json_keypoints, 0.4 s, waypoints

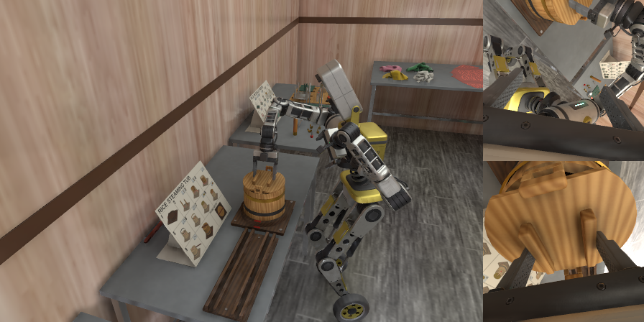R 465 100 209, 14 33 -94, -91 41 1, 84. L 248 283 414, 17 -68 -71, 17 -69 70, 110. Base. Camera 666 1528 1117, -6 -87 -50, -100 9 -4
{"right": {"points": [448.9, 61.3, 320.9, 512.5, 79.1, 208.1, 418.2, 121.8, 209.2]}, "left": {"points": [227.8, 364.7, 499.6, 259.0, 238.0, 459.6, 237.1, 328.1, 368.5]}, "base": [0.0, 0.0, 0.000]}

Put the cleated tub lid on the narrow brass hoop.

{"right": {"points": [449.0, 59.9, 315.5, 508.1, 80.5, 202.9, 422.9, 119.1, 204.1]}, "left": {"points": [227.6, 364.5, 499.7, 258.8, 237.9, 459.7, 236.9, 328.0, 368.6]}, "base": [0.1, 0.0, 0.000]}
